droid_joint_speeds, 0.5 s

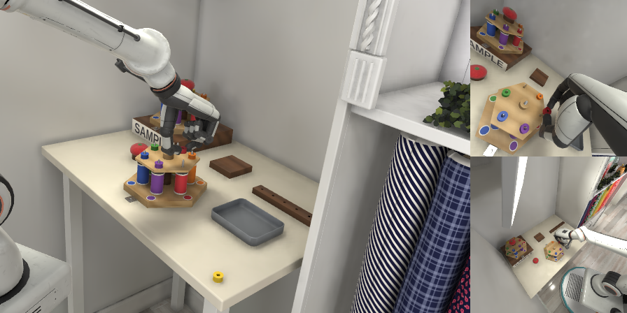R joints 24 -14 129 -9 32 -7, 504 -176 127, 1 -1 -100, 91 -42 1, 6, tips 25 46 155, 26 82 156, 9 64 90, -14 61 80, -31 59 72. Torso joints 422. Camera -412 -619 587, 86 30 -41, 37 -92 12

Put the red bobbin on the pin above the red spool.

[0.01, 0.05, 0.10, 0.07, -0.22, 0.04, 1.00, 0.000, 0.000, 0.000, 0.000, 0.000, 0.000, 0.000, 0.000, 0.000, 0.000, 0.000, 0.000, 0.000, -0.002, 0.003, 0.000]
